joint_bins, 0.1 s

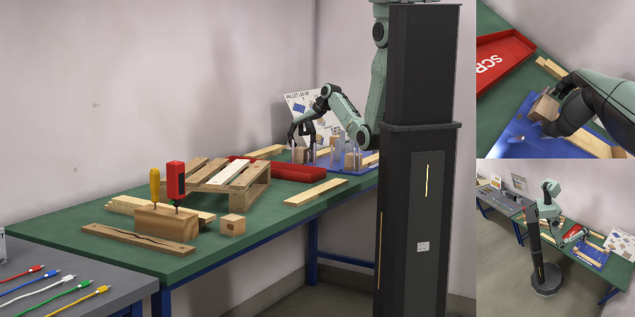R joints -5 9 110 18 -87 -28, 585 122 940, 0 0 -100, 80 60 0, 70, tips 19 11 149, 31 101 150, 8 101 150, -13 48 79. Torso joints 714. Base. Camera -2083 1261 1496, 93 -30 -21, -30 -95 0

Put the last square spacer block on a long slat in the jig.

127 130 138 129 120 130 156 128 128 128 128 128 128 128 128 128 128 128 128 128 128 128 128
